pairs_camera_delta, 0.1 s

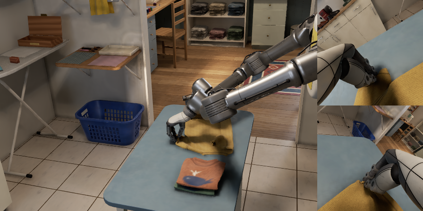R 168 55 1947, 5 90 44, -28 -41 87, 0, tips 17 43 134, 26 53 135, 7 52 135, -11 51 131. L 84 152 1751, 4 90 43, 99 1 -12, 0, tips 17 -43 135, 26 -54 136, 7 -52 135, -11 -51 131. Base. Camera 1703, -5 -90 -42

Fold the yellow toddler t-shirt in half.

R: position x=+0 y=+1 z=+0 rotation rx=-0.1 ry=-0.2 rz=+0.4 thumb thumb_x=+5 thumb_y=+38 thumb_z=-20 index index_x=-7 index_y=-21 index_z=-11 middle middle_x=-1 middle_y=-12 middle_z=-7 ring ring_x=+0 ring_y=+0 ring_z=+0 | L: position x=+1 y=-2 z=-1 rotation rx=-0.1 ry=+0.0 rz=+0.0 thumb thumb_x=+5 thumb_y=-39 thumb_z=-21 index index_x=-7 index_y=+24 index_z=-12 middle middle_x=-1 middle_y=+10 middle_z=-6 ring ring_x=+0 ring_y=+0 ring_z=+0 | base forward=+0 left=+0 turn_left=+0.0
